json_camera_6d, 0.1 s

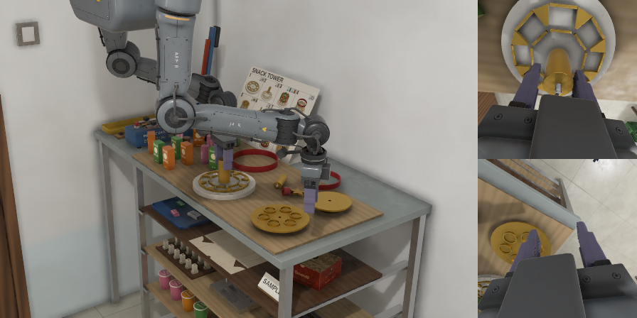R 194 119 1758, -1 92 38, -22 37 -90, 57. L -51 14 2167, -1 93 38, 49 33 -81, 49. Base. Camera 935, 1 -92 -38
{"right": {"position": [0.194, 0.119, 1.758], "rotation": [0.975, 0.091, -0.205, -0.224, 0.370, -0.902], "gripper": 0.057}, "left": {"position": [-0.051, 0.014, 2.167], "rotation": [0.873, -0.178, 0.455, 0.489, 0.331, -0.807], "gripper": 0.049}, "base": [0.000, 0.000, 0.000]}

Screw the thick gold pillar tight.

{"right": {"position": [0.194, 0.118, 1.758], "rotation": [0.975, 0.091, -0.205, -0.224, 0.370, -0.902], "gripper": 0.057}, "left": {"position": [-0.050, 0.014, 2.166], "rotation": [0.548, -0.318, 0.774, 0.836, 0.216, -0.504], "gripper": 0.049}, "base": [0.000, 0.000, 0.000]}
